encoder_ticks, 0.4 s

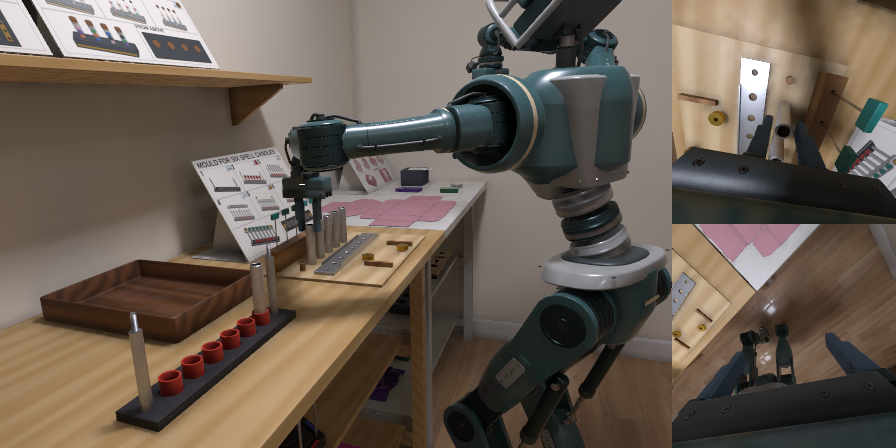R joints 143 49 -112 111 -52 97 -123, 361 -208 343, 0 0 -100, 0 -100 0, 110. L joints 83 69 -84 99 87 -89 -30, 449 375 104, 0 0 -100, 87 48 0, 31. Torso joints 378. Base. Camera -529 1016 377, 78 -58 -23, -60 -80 -5
3675,2601,771,3306,1454,3149,653,110,2987,2828,1088,3179,3038,1033,1703,31,378,0,0,2048

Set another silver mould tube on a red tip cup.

3675,2601,770,3306,1454,3149,653,110,2978,2828,1085,3179,3032,1043,1704,31,378,0,0,2048
